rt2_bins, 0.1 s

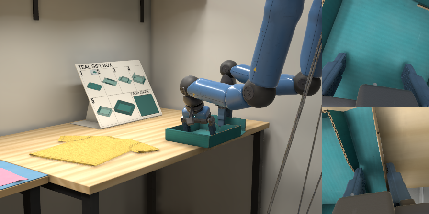R 447 -209 35, 2 11 -99, -11 -99 -11, 38. L 469 -42 20, 4 -47 -88, -100 -7 0, 93. Base. Camera -302 1498 414, 52 -84 -17, -85 -53 0

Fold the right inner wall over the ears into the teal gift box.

0 128 129 129 121 129 128 154 128 128 128 128 128 128 0 128 128 128
